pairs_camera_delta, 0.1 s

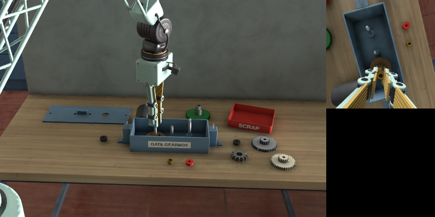R -28 36 1501, 0 87 50, -43 45 -79, 16. Base. Camera 884, 1 -87 -50

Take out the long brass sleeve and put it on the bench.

position x=+0 y=-17 z=-18 rotation rx=-0.1 ry=-0.1 rz=+0.1 grip=-4 | base forward=+0 left=+0 turn_left=+0.0
